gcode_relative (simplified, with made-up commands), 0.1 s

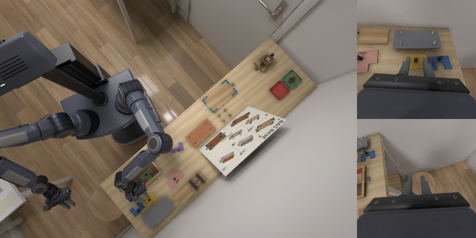R 458 -383 113, 74 2 -67, 3 -100 0, 21. L 618 -13 69, 74 13 -66, 17 -99 0, 32. Base. Camera 391 305 1256, -9 5 -100, 45 90 1

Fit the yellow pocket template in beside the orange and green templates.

T2 G91 G1 X0.2 Y-0.4 Z-0.1
